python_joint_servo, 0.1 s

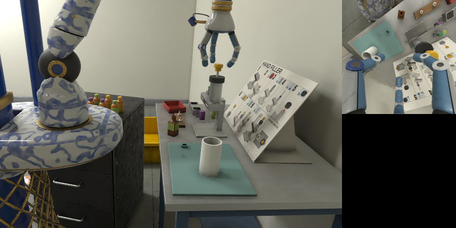R joints -7 19 -3 84 2 77 -26, 526 45 1098, 0 2 -100, 87 49 1, 71, tips 0 -43 147, 37 22 147, -38 22 147. Torso joints 518. Base. Camera 296 -801 1234, 11 93 -35, 99 -9 5
arm.servo_j([-0.128, 0.332, -0.054, 1.460, 0.034, 1.347, -0.445])
arm.gripper.move(0.071)
arm.move_thumb(0.000, -0.043, 0.147)
arm.move_index(0.037, 0.022, 0.147)
arm.move_middle(-0.038, 0.022, 0.147)
torso.move(0.518)
base.move(0.000, 0.000, 0.000)

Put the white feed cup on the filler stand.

arm.servo_j([-0.035, 0.309, -0.085, 1.580, 0.038, 1.255, -0.571])
arm.move_index(0.037, 0.021, 0.147)
